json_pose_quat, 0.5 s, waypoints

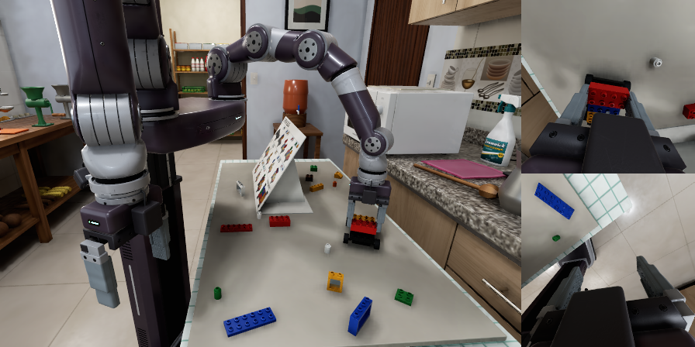R 207 -414 985, 0 0 -100, 0 -100 0, 94. L 527 43 883, 0 0 -100, -100 -1 0, 63. Base. Camera 490 -665 1262, -32 88 -34, 94 35 1
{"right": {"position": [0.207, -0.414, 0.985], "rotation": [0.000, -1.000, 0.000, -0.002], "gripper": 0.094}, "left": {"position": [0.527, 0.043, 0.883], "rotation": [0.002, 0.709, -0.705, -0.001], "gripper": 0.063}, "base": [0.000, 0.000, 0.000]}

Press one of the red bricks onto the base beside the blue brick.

{"left": {"position": [0.528, 0.045, 0.872], "rotation": [0.001, 0.709, -0.705, 0.000], "gripper": 0.054}}
